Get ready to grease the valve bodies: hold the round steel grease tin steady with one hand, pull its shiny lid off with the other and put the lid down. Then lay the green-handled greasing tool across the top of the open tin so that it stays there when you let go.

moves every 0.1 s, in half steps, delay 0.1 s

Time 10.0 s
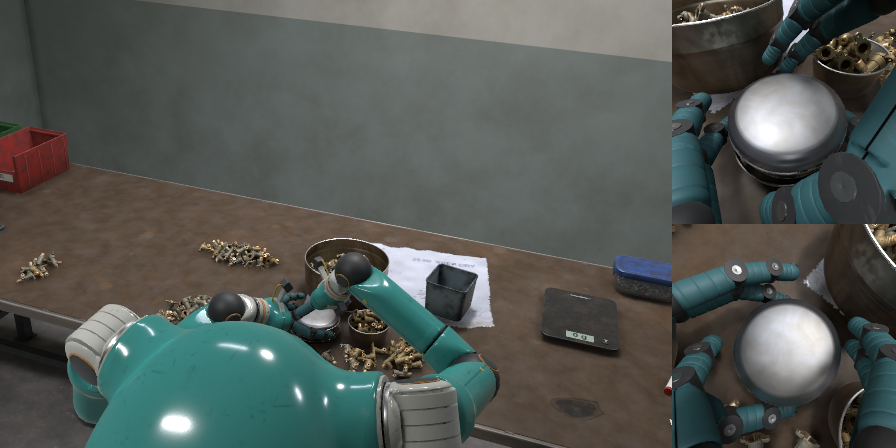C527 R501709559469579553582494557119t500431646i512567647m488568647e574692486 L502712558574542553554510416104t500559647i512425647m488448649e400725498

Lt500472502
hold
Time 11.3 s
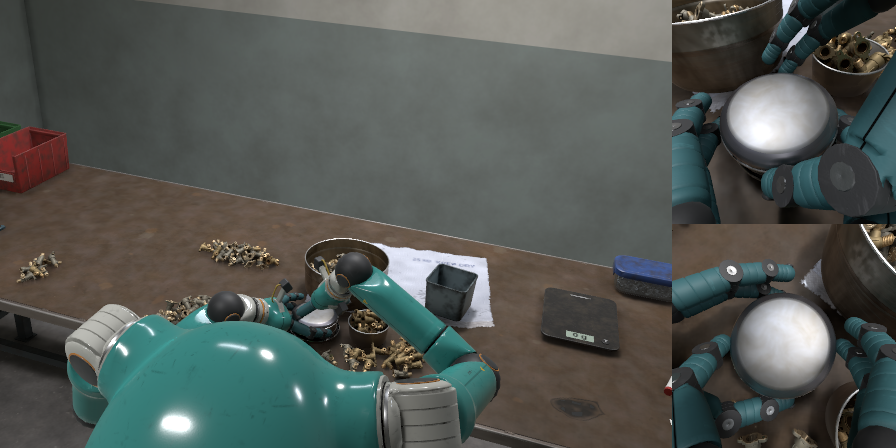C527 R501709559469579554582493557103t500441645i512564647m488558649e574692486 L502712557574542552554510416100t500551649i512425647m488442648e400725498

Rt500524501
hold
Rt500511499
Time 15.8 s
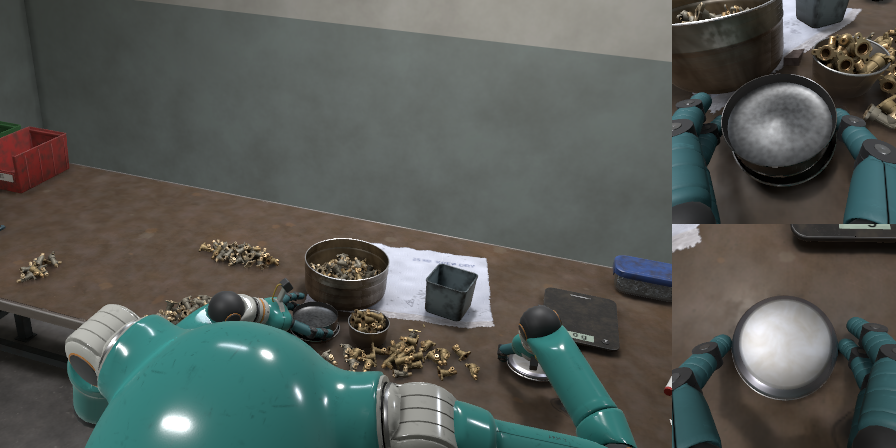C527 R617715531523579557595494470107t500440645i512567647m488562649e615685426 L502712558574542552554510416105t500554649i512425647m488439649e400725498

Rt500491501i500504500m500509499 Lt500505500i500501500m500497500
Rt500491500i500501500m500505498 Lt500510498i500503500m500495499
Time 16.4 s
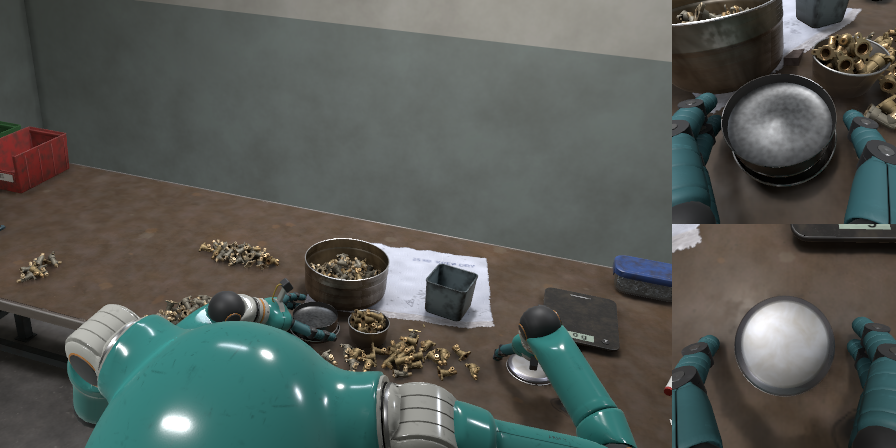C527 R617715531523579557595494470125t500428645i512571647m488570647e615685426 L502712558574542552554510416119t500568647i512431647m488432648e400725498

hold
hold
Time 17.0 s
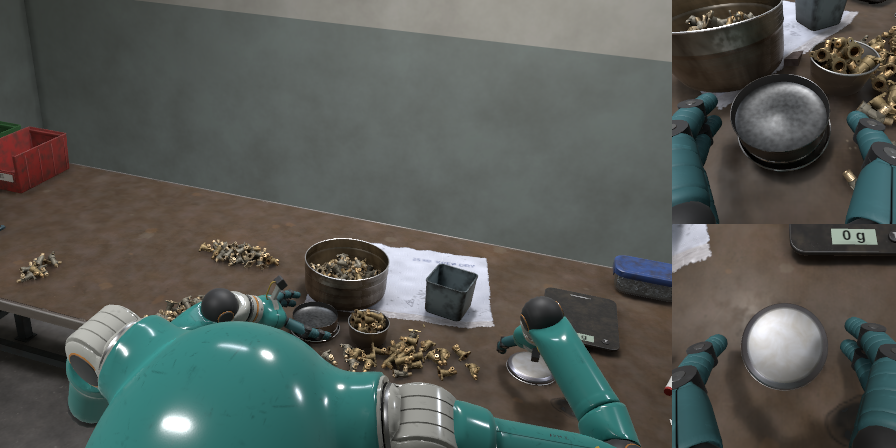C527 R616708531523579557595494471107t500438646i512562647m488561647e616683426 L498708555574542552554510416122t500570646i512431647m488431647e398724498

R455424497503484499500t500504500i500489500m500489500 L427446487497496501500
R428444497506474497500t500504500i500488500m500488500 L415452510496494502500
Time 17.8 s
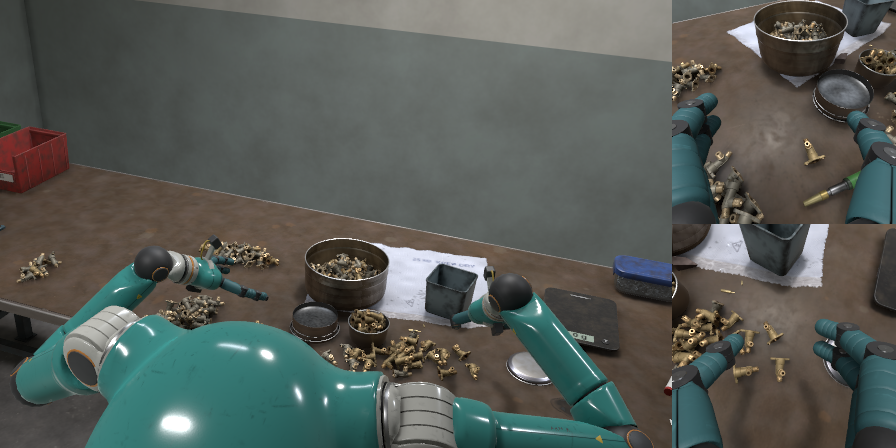C527 R582691530499572569599491511064t500454646i512535647m488534647e617678430 L460691563565548559565505424123t500570645i512431647m488430647e375710495

R404502501506464497500t500509500i500490500m500495500 L400466501492482502500e455472471
R404500501506464497500t500512500i500495500m500495500 L399466494491482504500e460472469
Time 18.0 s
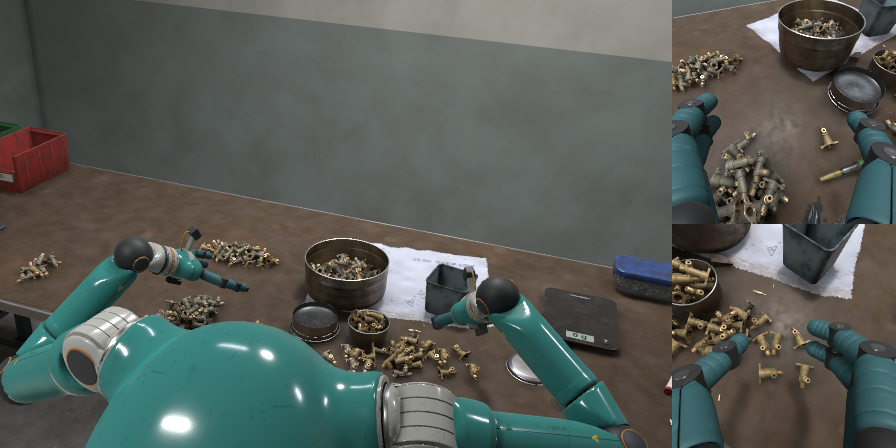C527 R572691530490571570596490524052t500459646i512528647m488528647e616681432 L449687563561550561569503428123t500570645i512431647m488430647e370707492

R404502501508462498500t500512500i500497500m500496500 L406466491491482504500
R405504500508464498500t500512500i500498500 L416470492491484504500
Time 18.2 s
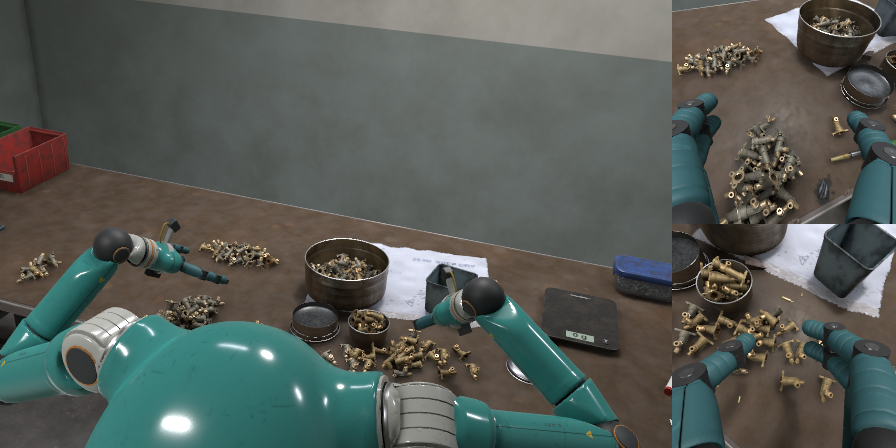C527 R561691530481569570592487537042t500466646i512525647m488526647e615682436 L438684562556553563574502433123t500570645i512431647m488430647e365704489

R405506500508464498500t500507498i500493498m500493498 L435476496494486503500
R406508502508464498500t500503500i500499500m500499500 L452482499496490502500
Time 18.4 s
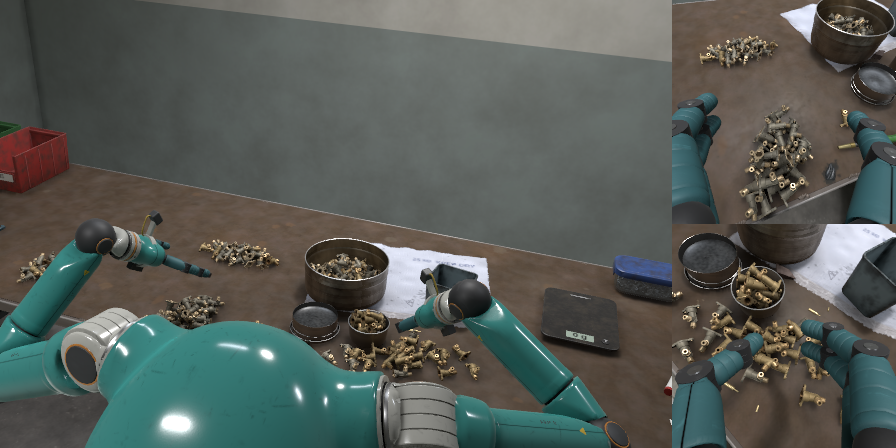C527 R550691530472567569586485549033t500473646i512523647m488523647e613685440 L429681562552556565578500437123t500570645i512431647m488430647e362701486

R404512501505464499500t500502500 L474490501
R402514500505464499500
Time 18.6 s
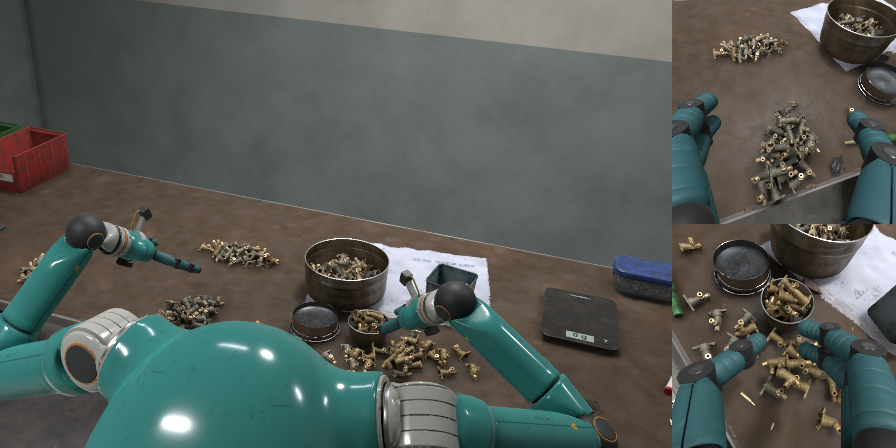C527 R539693530464565567578482560030t500475645i512521646m488521646e610687445 L424679562549557566580500440123t500570645i512431647m488430647e360699485

R404514501508464498500
R405516500508464498500 L500500500
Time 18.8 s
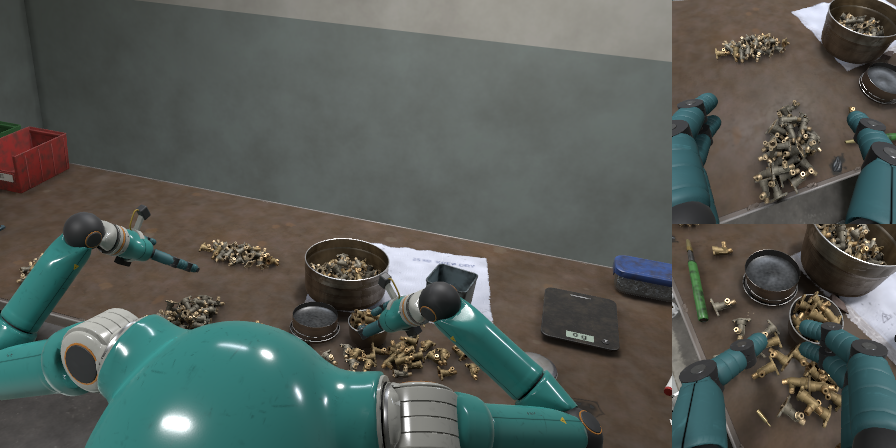C527 R528694530455564562569480570030t500476646i512522647m488522646e607690450 L424679562549557566580500440123t500570645i512431647m488430647e360699485

R403516498508464498500
R402516500508464498500e453526551
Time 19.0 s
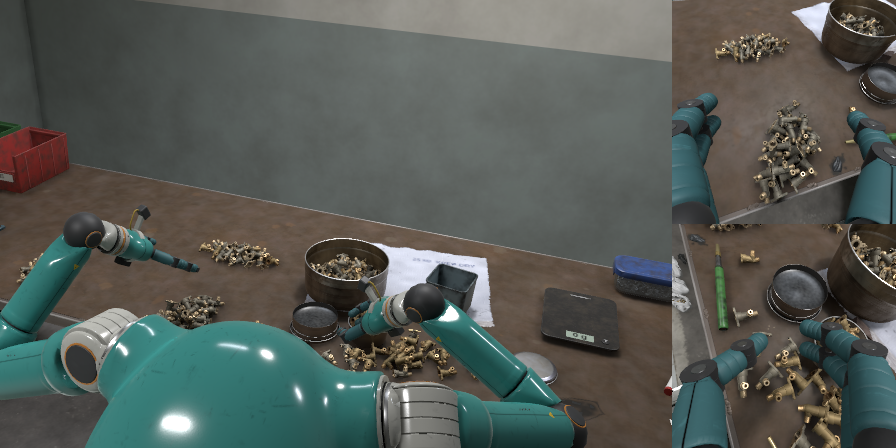C527 R517696530448563558559477578030t500476646i512522647m488522647e603692456 L424679562549557566580500440123t500570645i512431647m488430647e360699485

R404516501506464497500e450522554
R404516501506464497500
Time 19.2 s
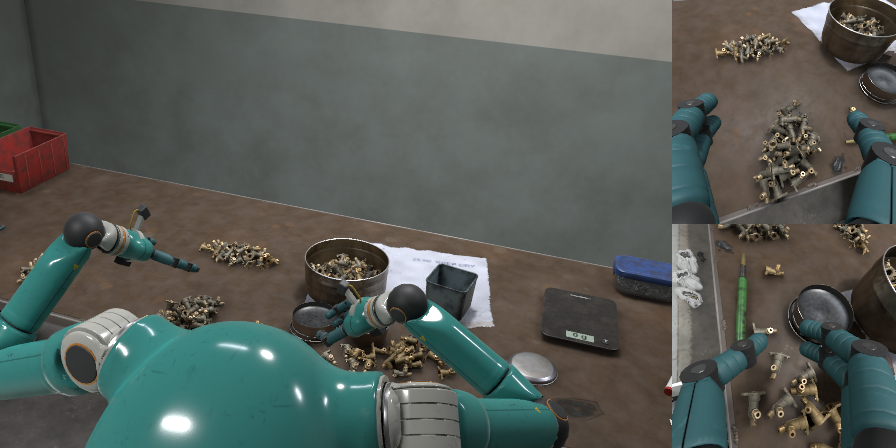C527 R506698530441562552547474584030t500476646i512523647m488522647e598695462 L424679562549557566580500440123t500570645i512431647m488430647e360699485

R413514502508468498500
R424512499505472499500
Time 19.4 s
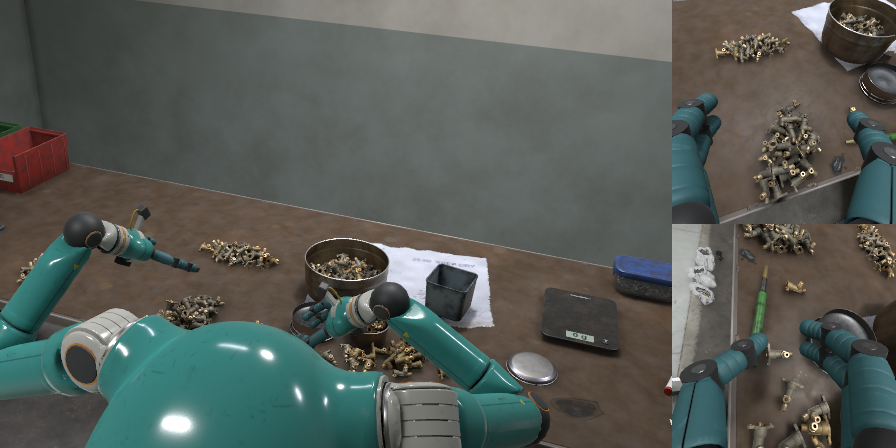C527 R495699530435561545535471589030t500476646i512523647m488522647e592697468 L424679562549557566580500440123t500570645i512431647m488430647e360699485

R440510499503478499500
R458506501503484499500
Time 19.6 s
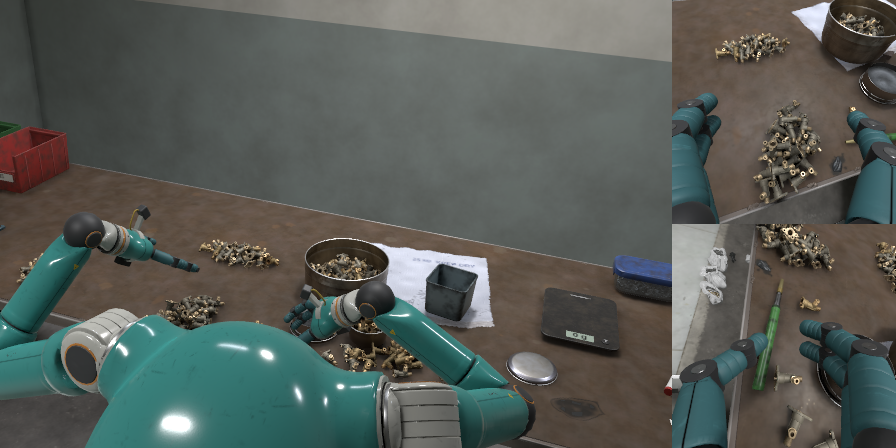C527 R487700530431561540526469592030t500476646i512523647m488522647e588697472 L424679562549557566580500440123t500570645i512431647m488430647e360699485

R479504499503492499500
hold
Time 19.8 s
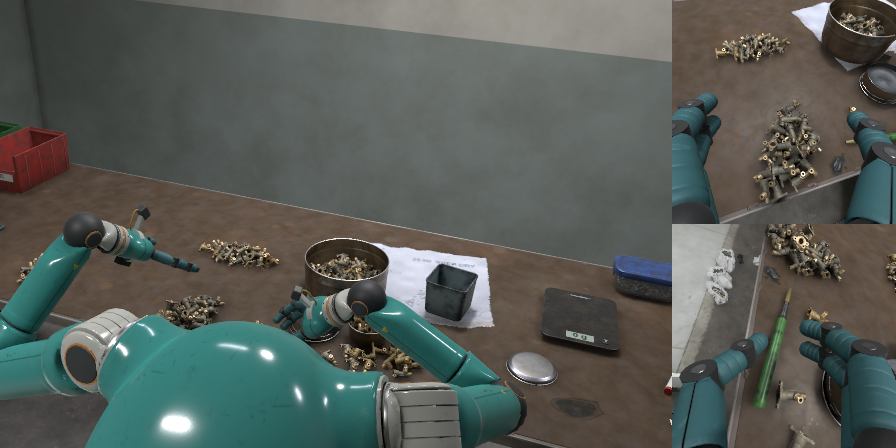C527 R484701530429560537521468592030t500476646i512523647m488522647e585697475 L424679562549557566580500440123t500570645i512431647m488430647e360699485

R500500500
hold
R499502502
R495516504
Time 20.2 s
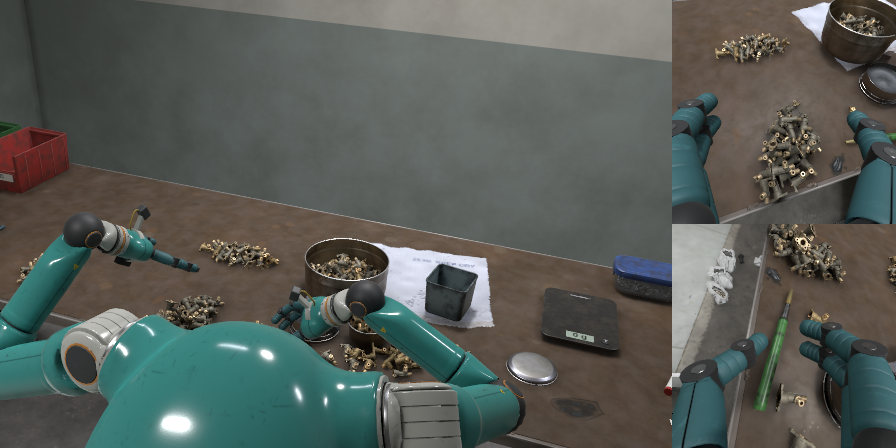C527 R483701530429560537521468592030t500476646i512523647m488522647e584698475 L424679562549557566580500440123t500570645i512431647m488430647e360699485

R489530507
R483540509
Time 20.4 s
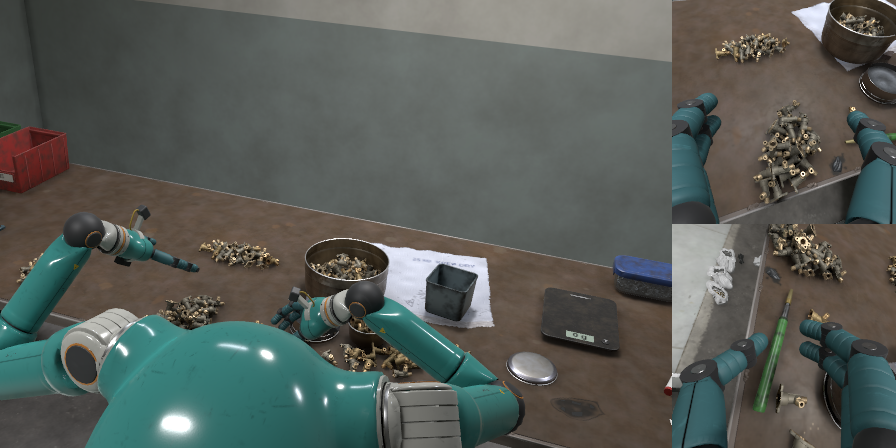C527 R483703530429560537521468592030t500476646i512523647m488522647e584698475 L424679562549557566580500440123t500570645i512431647m488430647e360699485

R482546508
R487540506
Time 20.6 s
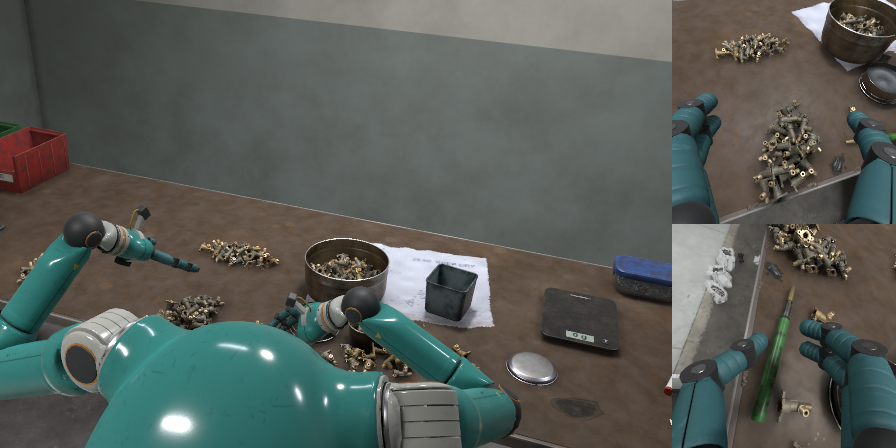C527 R481707531429560537521468592030t500476646i512523647m488522647e582700475 L424679562549557566580500440123t500570645i512431647m488430647e360699485

R494530503
R496524502
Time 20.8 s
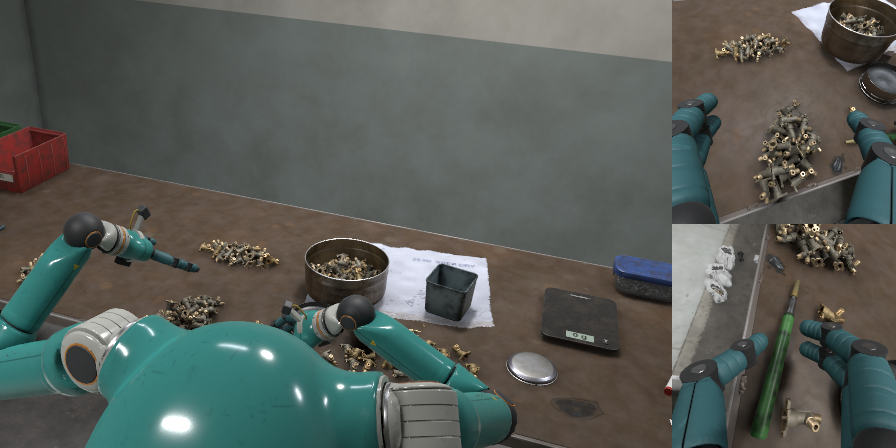C527 R479712532429560537521468592030t500476646i512523647m488522647e581703474 L424679562549557566580500440123t500570645i512431647m488430647e360699485

R497520501
hold
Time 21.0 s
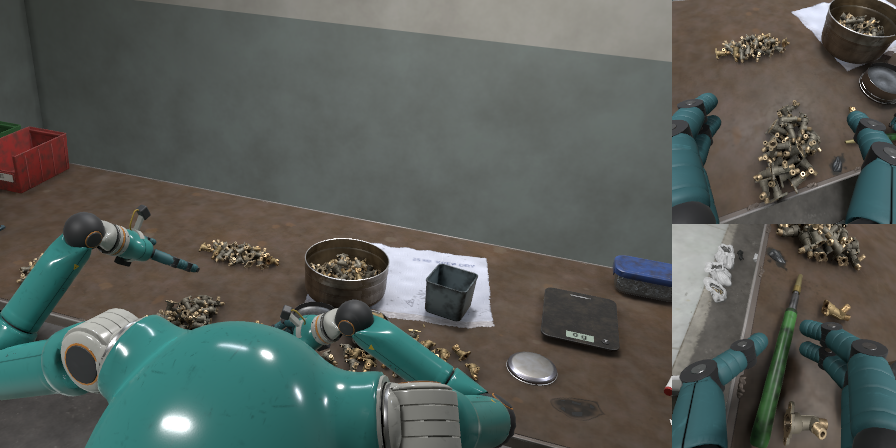C527 R479714532429560537521468592030t500476646i512523647m488522647e580704473 L424679562549557566580500440123t500570645i512431647m488430647e360699485

hold
hold
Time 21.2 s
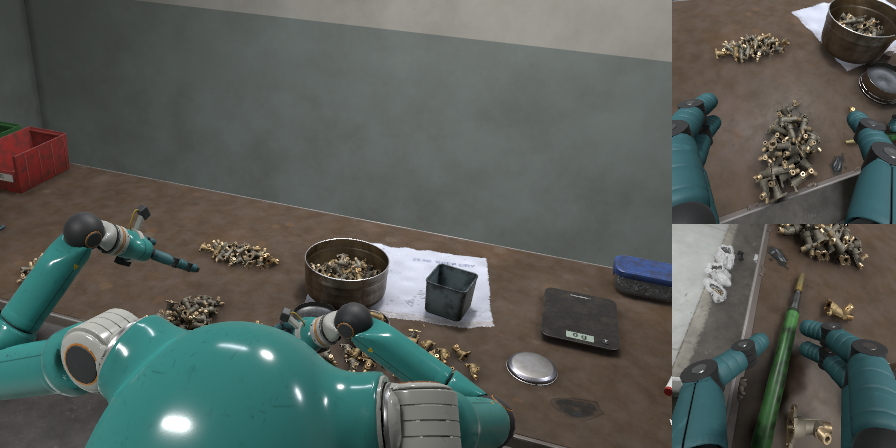C527 R479715532429560537521468592029t500477645i512523647m488522647e580705473 L424679562549557566580500440123t500570645i512431647m488430647e360699485

R502506501t500504500i500495500m500495500
hold
Rt500504500i500495500m500495500
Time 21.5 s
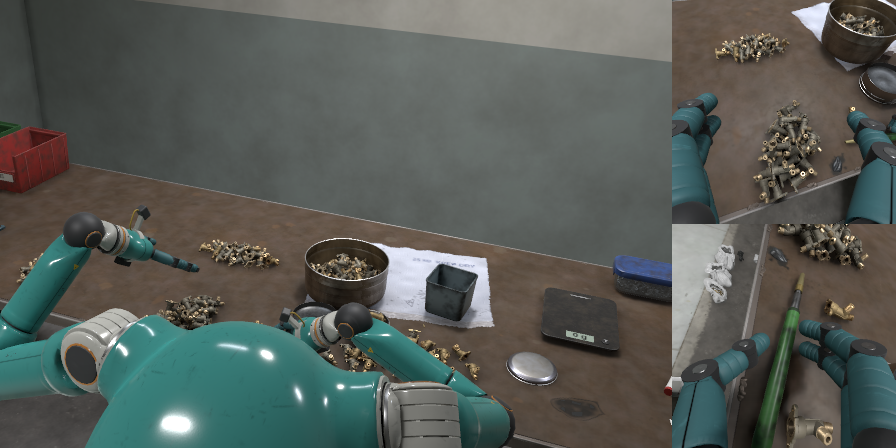C527 R479715532429560537521468592025t500479645i512521647m488521647e580705473 L424679562549557566580500440123t500570645i512431647m488430647e360699485

Rt500504501i500495500m500495500
Ri500495500m500495500
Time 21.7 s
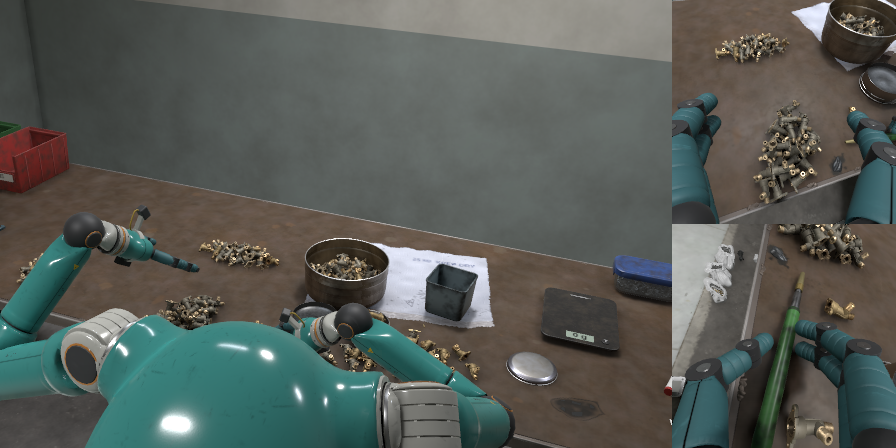C527 R479715532429560537521468592019t500482645i512518647m488518647e580705473 L424679562549557566580500440123t500570645i512431647m488430647e360699485

Rt500504500i500495500m500495500
Rt500505500i500495500m500495500
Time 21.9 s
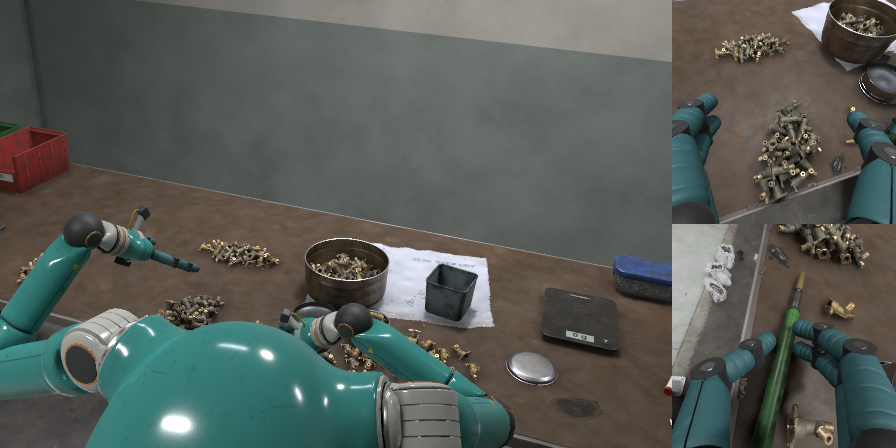C527 R479715532429560537521468592014t500484646i512515647m488515647e580705473 L424679562549557566580500440123t500570645i512431647m488430647e360699485

Rt500505500i500495500m500499500
Rt500499500i500495500
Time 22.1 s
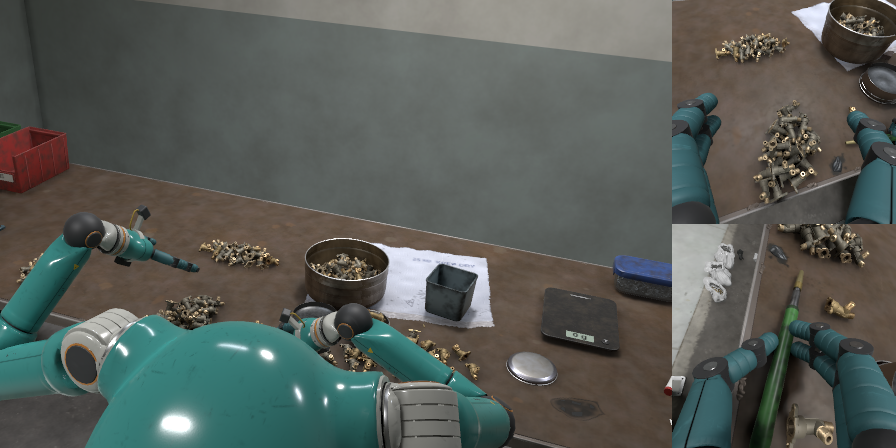C527 R479716532429560537521468592009t500486645i512512647m488513647e580705473 L424679562549557566580500440123t500570645i512431647m488430647e360699485

Rt500499500i500495500
Ri500495500
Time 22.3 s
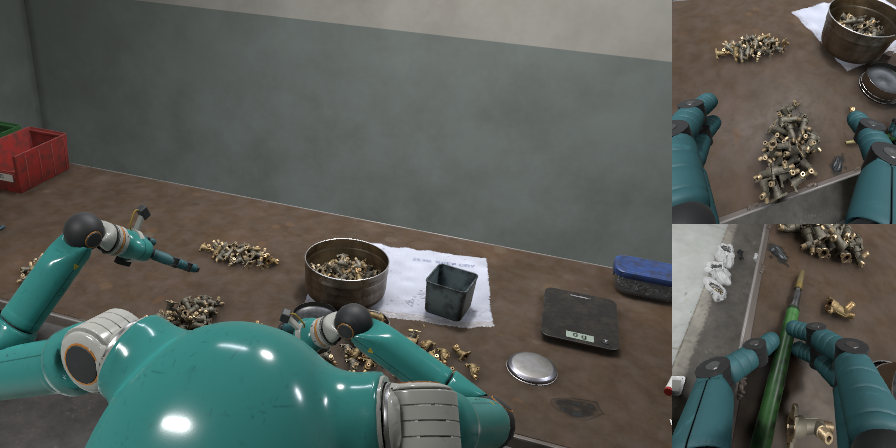C527 R479716532429560537521468592008t500487646i512509647m488514647e580705473 L424679562549557566580500440123t500570645i512431647m488430647e360699485

Rt500504499i500498499m500496499
Rt500510496i500495497m500492497
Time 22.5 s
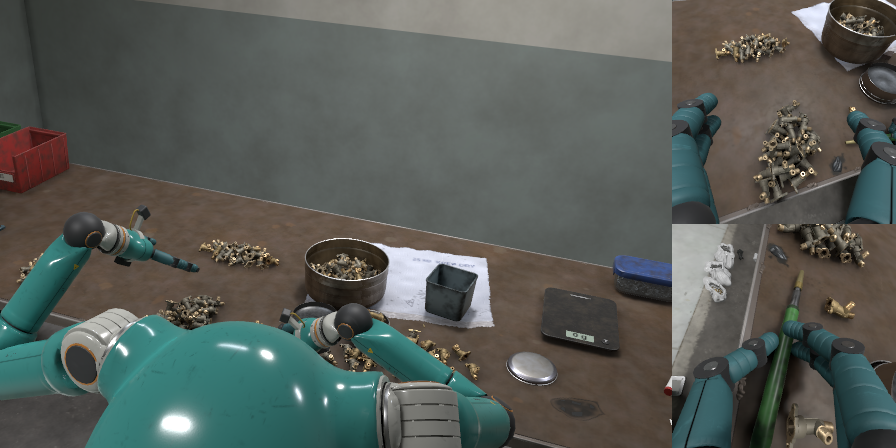C527 R479716532429560537521468592007t500486645i512506647m488514647e580705473 L424679562549557566580500440123t500570645i512431647m488430647e360699485

Rt500515493i500492495m500488495
Rt500509496i500496497m500491496
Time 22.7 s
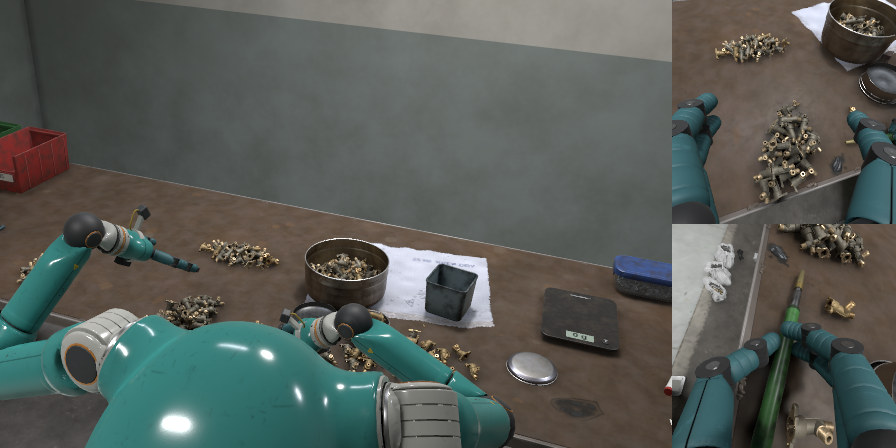C527 R479716532429560537521468592003t500489645i512504645m488514647e580705473 L424679562549557566580500440123t500570645i512431647m488430647e360699485

R500502500t500503499i500501500m500493497
Rm500492497
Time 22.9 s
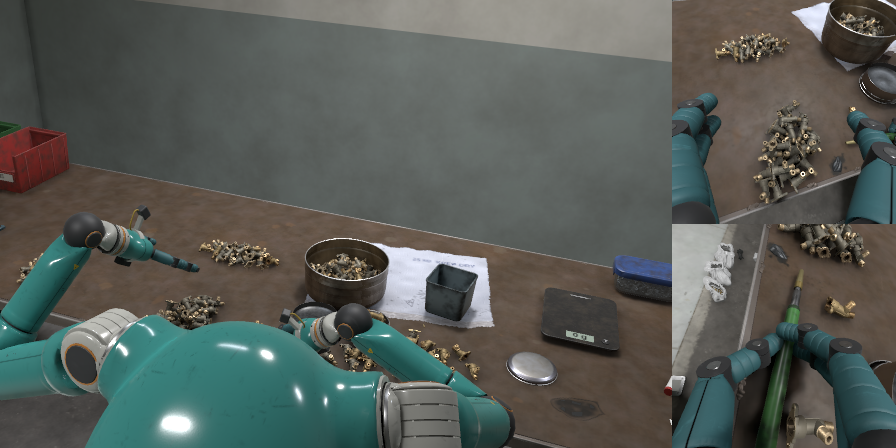C527 R479716532429560537521468592000t500490644i512501643m488514647e580705472 L424679562549557566580500440123t500570645i512431647m488430647e360699485

hold
Ri500501501
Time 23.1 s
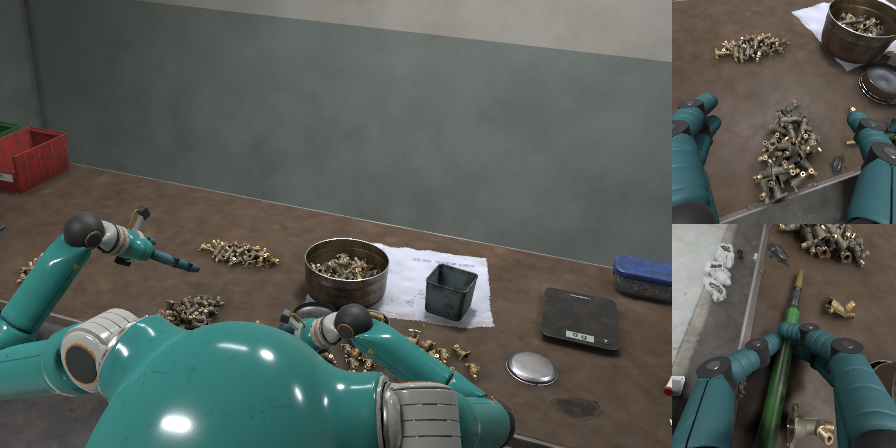C527 R479716532429560537521468592002t500490644i512503644m488514647e580705472 L424679562549557566580500440123t500570645i512431647m488430647e360699485

R499504502
Rt500504498
R500504500t500506498i500498500m500490497
Rt500507497i500497499m500489496
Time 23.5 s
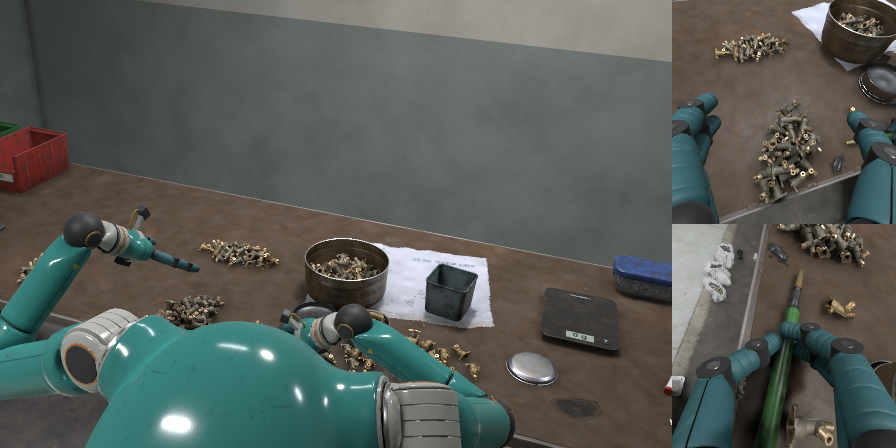C527 R479716532429560537521468592002t500490644i512504645m488514647e580705472 L424679562549557566580500440123t500570645i512431647m488430647e360699485

Rt500508496i500496498m500488495
Rt500509496i500496498m500486495
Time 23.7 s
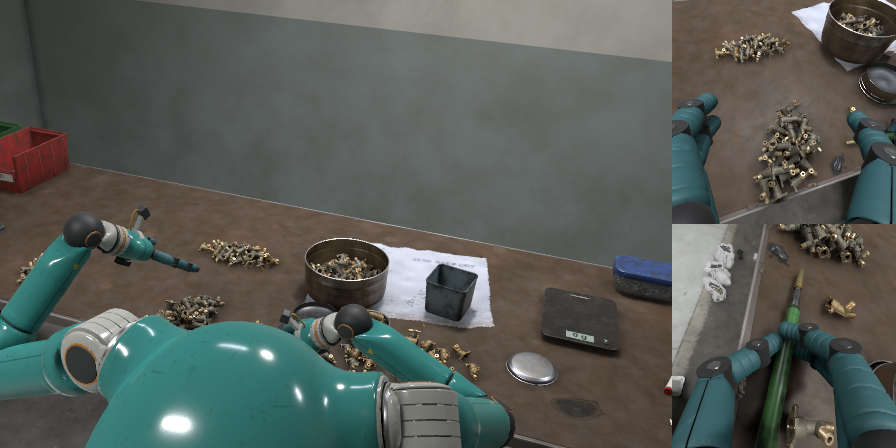C527 R479716532429560537521468592001t500490644i512502644m488514647e580705472 L424679562549557566580500440123t500570645i512431647m488430647e360699485

Rt500510495m500485494
Rt500510496i500497498
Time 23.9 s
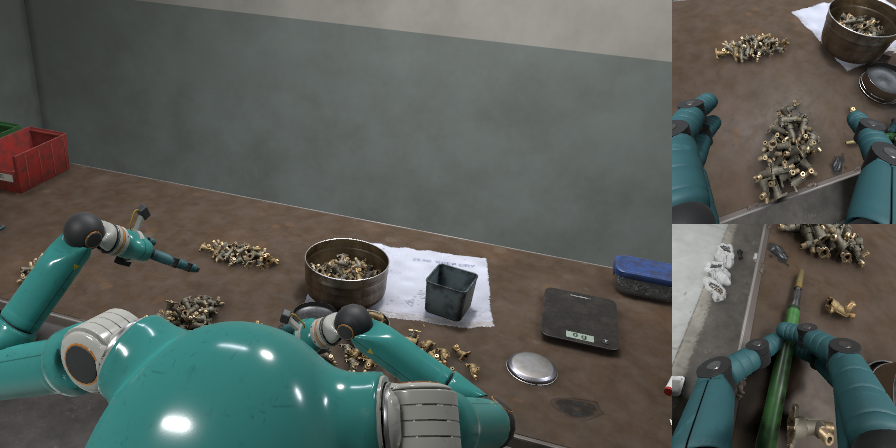C527 R479716532429560537521468592000t500491644i512501643m488514647e580705472 L424679562549557566580500440123t500570645i512431647m488430647e360699485

R500496500
R500482500
R499462502t500508497i500499500m500486495
